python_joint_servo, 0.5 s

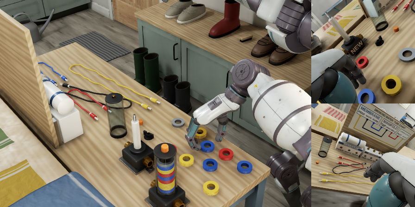R joints 148 86 -60 131 -83 108 -127, 450 -401 344, 0 0 -100, 99 -16 0, 119, tips 21 -14 152, 30 130 154, 6 130 155. L joints 116 39 -80 133 52 -93 81, 601 3 32, 0 0 -100, -99 17 0, 55, tips 21 -20 153, 30 -96 155, 6 -96 155. Torso joints 316. Camera 1127 786 859, -34 -74 -59, -89 45 -5
right.servo_j([2.590, 1.505, -1.039, 2.292, -1.448, 1.883, -2.225])
right.gripper.move(0.119)
right.move_thumb(0.021, -0.014, 0.152)
right.move_index(0.030, 0.130, 0.154)
right.move_middle(0.006, 0.130, 0.155)
left.servo_j([2.030, 0.674, -1.390, 2.328, 0.905, -1.624, 1.405])
left.gripper.move(0.055)
left.move_thumb(0.021, -0.020, 0.153)
left.move_index(0.030, -0.096, 0.155)
left.move_middle(0.006, -0.096, 0.155)
torso.move(0.316)

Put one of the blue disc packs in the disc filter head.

left.servo_j([2.015, 0.675, -1.400, 2.328, 0.883, -1.618, 1.407])
left.gripper.move(0.056)
left.move_thumb(0.022, -0.020, 0.153)
left.move_index(0.030, -0.096, 0.154)
